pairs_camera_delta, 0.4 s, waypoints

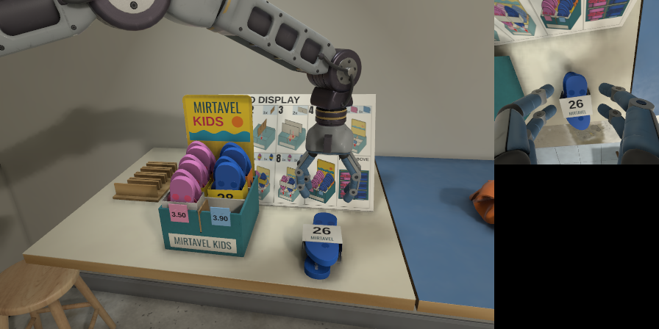R 171 54 740, 4 92 38, 95 8 -29, 67, tips 19 -42 146, 18 42 147, -18 42 146, -18 -42 147. Base. Camera 475, -4 -91 -41

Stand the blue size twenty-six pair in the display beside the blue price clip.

position x=+3 y=+65 z=+29 grip=+1 thumb thumb_x=+0 thumb_y=+0 thumb_z=+0 index index_x=+0 index_y=+0 index_z=+0 middle middle_x=+0 middle_y=+0 middle_z=+0 ring ring_x=+0 ring_y=+0 ring_z=+0
